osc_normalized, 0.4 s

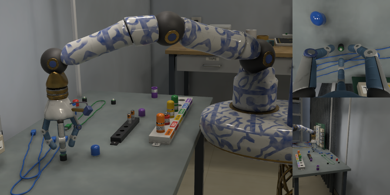R 593 333 46, 0 -2 -100, 50 87 -2, 41, tips 0 -28 147, 25 15 146, -25 14 147. Base. Camera 61 1266 489, 27 -92 -28, -96 -28 -2

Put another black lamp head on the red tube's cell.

[0.002, 0.002, -0.011, 0.000, 0.000, 0.000, 0.43, 0.000, 0.000, 0.000, 0.000, 0.000, 0.000, 0.000, 0.000, 0.000, 0.000, 0.000, 0.000]
